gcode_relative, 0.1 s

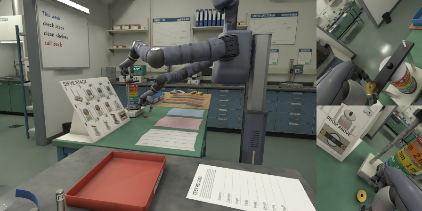R 542 -4 873, 0 0 -100, 100 0 0, 31, tips 15 15 124, 15 78 125, 6 44 75, -10 40 66, -21 39 59. L 652 20 1069, 0 1 -100, -93 36 0, 15, tips 18 -27 124, 15 -67 125, 7 -45 63, -10 -43 56, -22 -42 51. Base. Camera 117 1312 1150, 25 -95 -18, -97 -25 1

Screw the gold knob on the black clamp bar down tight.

T2 G91 G1 X0.0 Y0.0 Z0.0 A0.0 B0.0 C0.0 S14.1
T2 M100 (thumb) 1.5 3.7 0.5
T2 M100 (index) -1.0 -4.5 0.5
